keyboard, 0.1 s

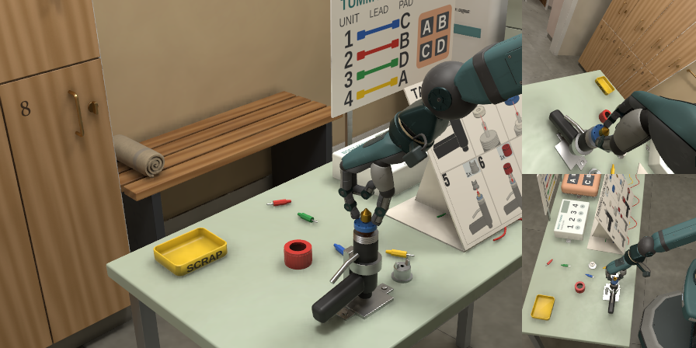R 129 544 960, 0 100 0, -81 0 58, 9, tips 15 30 125, 16 64 126, 6 43 74. Camera 704, -2 44 90, 100 5 0

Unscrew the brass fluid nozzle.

> r1
